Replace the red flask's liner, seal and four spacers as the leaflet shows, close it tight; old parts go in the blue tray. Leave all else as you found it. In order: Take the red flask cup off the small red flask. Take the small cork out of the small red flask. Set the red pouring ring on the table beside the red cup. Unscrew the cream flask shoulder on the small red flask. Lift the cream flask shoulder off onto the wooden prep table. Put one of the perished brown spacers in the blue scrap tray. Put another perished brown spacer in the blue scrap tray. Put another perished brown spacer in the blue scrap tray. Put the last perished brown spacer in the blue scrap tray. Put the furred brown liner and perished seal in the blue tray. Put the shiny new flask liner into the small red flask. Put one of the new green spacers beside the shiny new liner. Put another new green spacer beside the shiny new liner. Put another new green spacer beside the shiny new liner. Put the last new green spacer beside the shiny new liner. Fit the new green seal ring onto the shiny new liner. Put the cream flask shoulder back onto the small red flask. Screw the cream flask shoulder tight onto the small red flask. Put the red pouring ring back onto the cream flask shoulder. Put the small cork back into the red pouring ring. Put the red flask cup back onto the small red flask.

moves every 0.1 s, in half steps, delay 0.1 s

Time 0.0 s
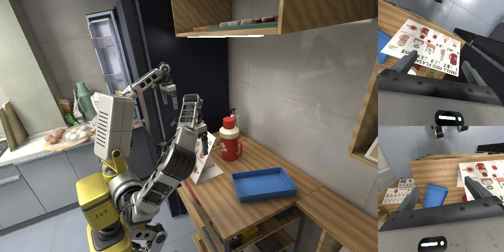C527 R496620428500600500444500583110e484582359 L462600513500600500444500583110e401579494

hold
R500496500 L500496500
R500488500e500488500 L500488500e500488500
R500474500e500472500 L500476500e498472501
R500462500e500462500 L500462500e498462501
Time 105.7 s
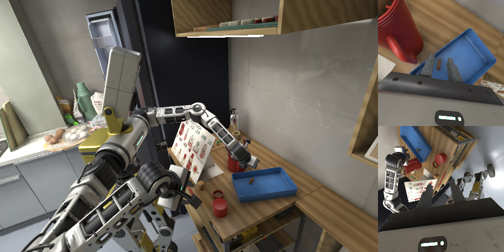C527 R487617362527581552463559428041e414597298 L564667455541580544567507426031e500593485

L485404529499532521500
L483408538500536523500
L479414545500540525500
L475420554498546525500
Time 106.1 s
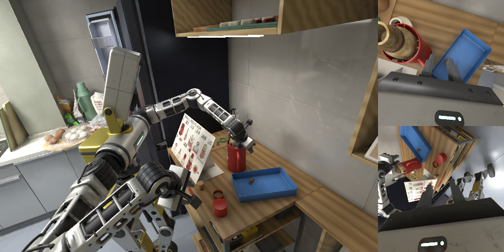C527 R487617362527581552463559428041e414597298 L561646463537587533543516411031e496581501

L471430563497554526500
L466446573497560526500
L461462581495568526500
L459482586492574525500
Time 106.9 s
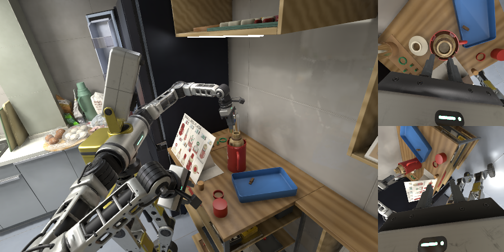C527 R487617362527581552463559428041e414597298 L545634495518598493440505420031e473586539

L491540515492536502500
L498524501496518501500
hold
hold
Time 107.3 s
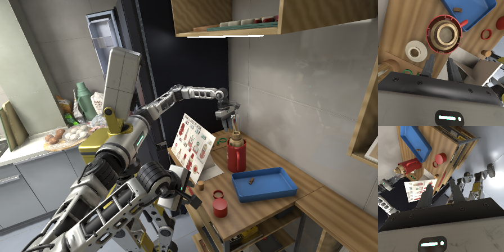C527 R487617362527581552463559428041e414597298 L543641499514598483422500437031e471589541

hold
L502518499e503496497
L503538497
L505546495
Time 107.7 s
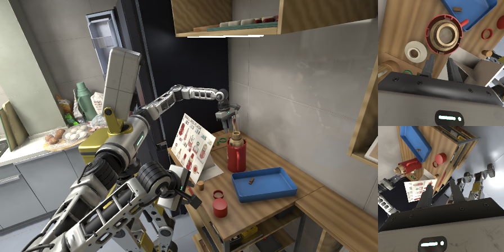C527 R487617362527581552463559428041e414597298 L543645498514598484423500437031e472589541

L503546495
L501534498
L502524499
L502512499
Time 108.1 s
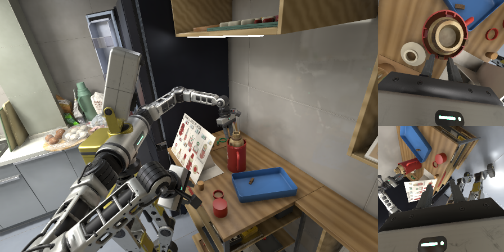C527 R487617362527581552463559428041e414597298 L544653498514598484423500437031e473592540

hold
hold
L500500500501500502469
hold
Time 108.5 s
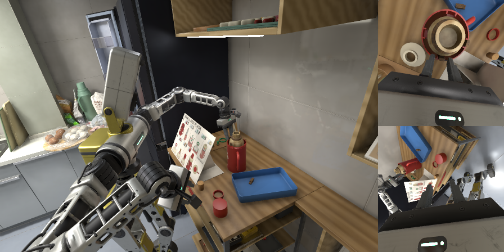C527 R487617362527581552463559428041e414597298 L544653498513598484423500437013e473592540

L500500500500500500500
hold
hold
hold
L500484500
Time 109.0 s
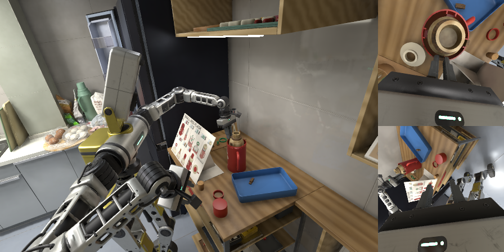C527 R487617362527581552463559428041e414597298 L544653497513598484423500437012e473592540

L500468500
L500458500
L499454498500498500500
L500442494498484499500
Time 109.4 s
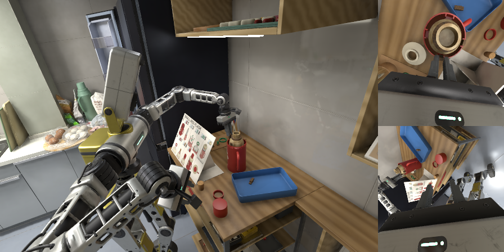C527 R487617362527581552463559428041e414597298 L544646498513598484423500436012e473590540

L500426485495470495500
L501416471494456491500
L504414453493444489500e497462490
L511432433492432486500e512456476
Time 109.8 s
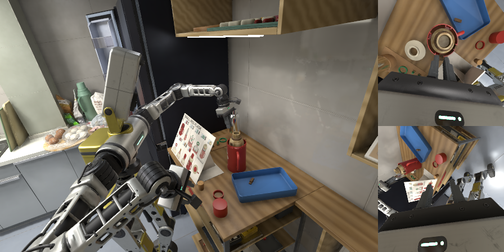C527 R487617362527581552463559428041e414597298 L544629493522596485442500418012e472583539

L520460418493426483500e527460462
L524500413495424483500e541466446
L529532414497426482500
L529554422499432482500
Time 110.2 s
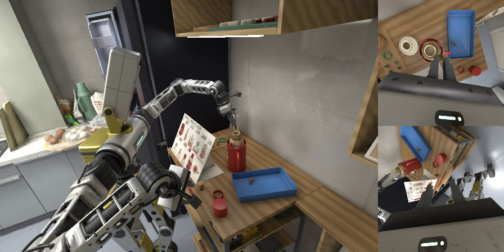C527 R487617362527581552463559428041e414598298 L548624475539592499494501400012e481576527

L527570431500440484500
L524580444501444487500
L521586453503448489500
L518592460505454488500
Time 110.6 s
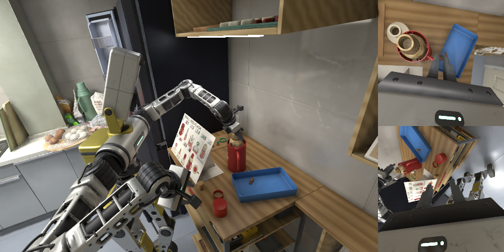C527 R487617362527581552463559428041e414598298 L554640461545587520539501408012e493579507

L514596465506456490500
L510600475504460491500
L508602483504464493500e521562424
L506604490505474495500e512562437
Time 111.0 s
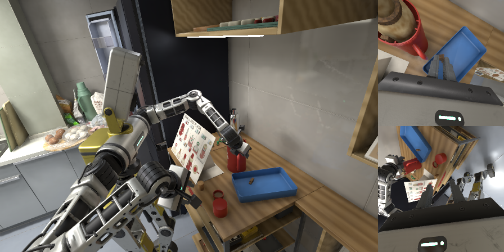C527 R487617362527581552463559428041e414598298 L557665454541582539569501427012e500592489

L502602493503484495500
L499592498501492498500
L500578500
L500564500
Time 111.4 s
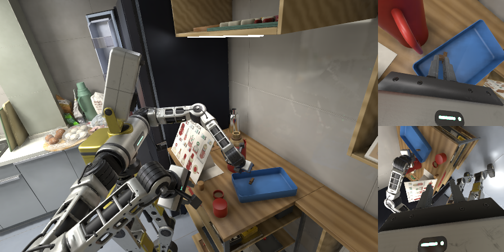C527 R487617362527581552463559428041e414598298 L558685453539581544574501433012e501605481

L500552500
L500538500
L500526500
hold
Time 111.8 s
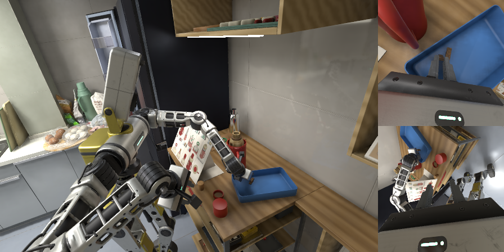C527 R487617362527581552463559428041e414598298 L558694453539581544574500433012e500612478

L500502500
L500500500
hold
L500500500500498500516
hold
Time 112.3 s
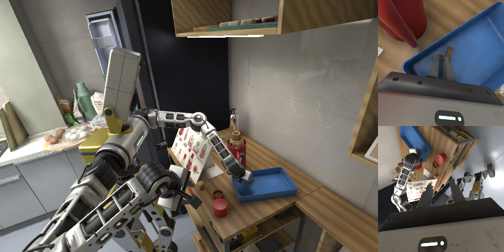C527 R487617362527581552463559428041e414598298 L558695453539581544574500433012e500612478

hold
hold
hold
hold
L500482500
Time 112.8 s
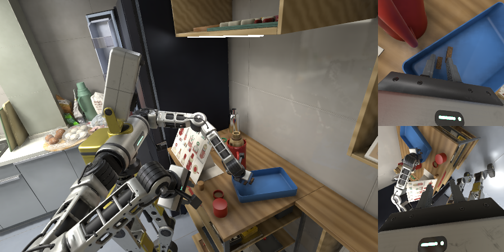C527 R487617362527581552463559428041e414598298 L558695453539581544575500433028e500612478

L500462500
L500450500
L500446500
L500440500499502502500
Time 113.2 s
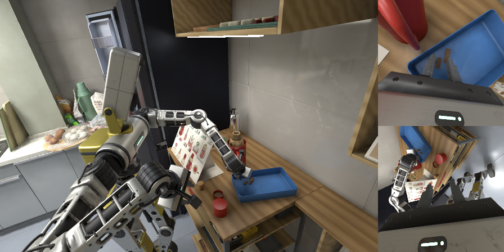C527 R487617362527581552463559428041e414598298 L557686453539581544575500433028e501605481

L500432500497502505503
L499418504494502508500
L498406507490502509500e497438534
L495400512490502511500
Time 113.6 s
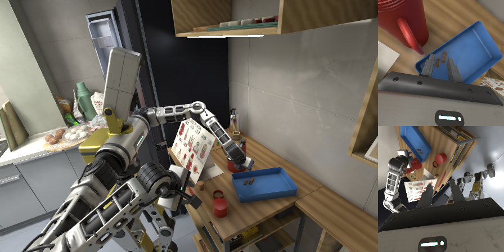C527 R487617362527581552463559428041e414597298 L557669453537584540573501432031e500594488

L493400514489502513500
L494404522486504516500
L491406529484506519500
L486412541483506521500
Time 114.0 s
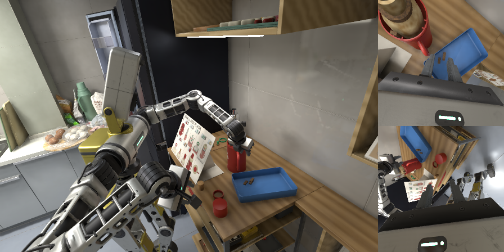C527 R487617362527581552463559428041e414597298 L556648457528591531571501430031e497583498

L481422553480506524500
L472444565474508526500
L463468572472508528500
L456506568476508525500
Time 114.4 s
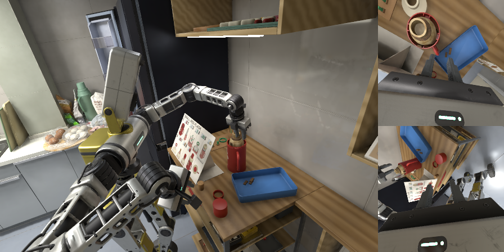C527 R487617362527581552463559428041e414597298 L550633470512598513567501426031e491580514

L453536556480508520500
L466546534489504511500
L483540515
L495524503
